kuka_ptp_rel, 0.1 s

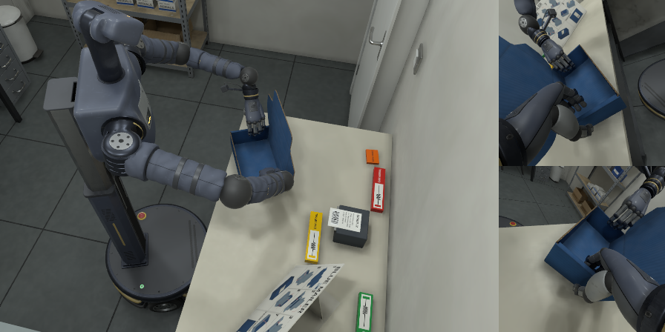R joints 83 28 -129 73 -28 39 83, 510 -114 37, 0 1 -100, -19 98 1, 20, tips 15 29 124, 21 64 125, 4 64 125, -13 65 121, -27 67 109. L joints 37 40 -48 92 82 -69 -55, 488 152 84, 0 0 -100, -7 100 0, 36, tips 15 -17 124, 21 -68 126, 4 -67 125, -13 -68 122, -27 -70 109. Torso joints 823. Base. Camera 303 -999 1437, 9 58 -81, 99 -15 1

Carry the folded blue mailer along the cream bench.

R: GRIP(19.6)
L: PTP_REL {A1 -0.60, A2 -0.49, A3 -0.16, A4 -1.31, A5 -0.15, A6 0.73, A7 -1.26}
L: GRIP(23.1)
L: SET_thumb({thumb_x 0.0, thumb_y -3.6, thumb_z 0.1})
L: SET_index({index_x 0.0, index_y 1.5, index_z 0.0})
L: SET_middle({middle_x 0.0, middle_y 1.8, middle_z 0.1})
L: SET_ring({ring_x 0.0, ring_y 1.6, ring_z -1.0})
L: SET_little({little_x 0.0, little_y 1.8, little_z 0.0})
